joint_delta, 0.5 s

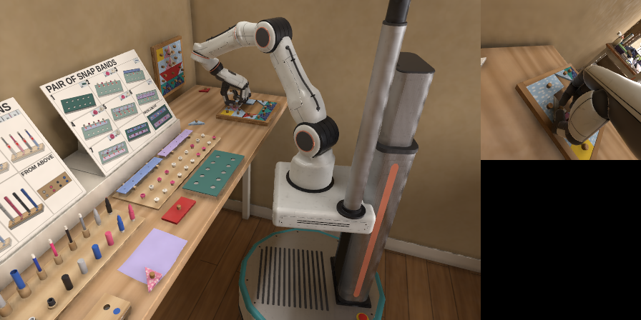R joints 40 30 84 -68 113 97, 382 -440 18, -5 -1 -100, -98 -21 5, 0, tips 24 50 155, 26 81 157, 9 62 99, -14 58 88, -30 57 79. Torso joints 390. Base. Camera 192 991 640, 10 -84 -54, -99 -12 0

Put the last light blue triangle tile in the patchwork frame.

R500500500500500500505t500497500i499504500m500500503r500500503l500500502
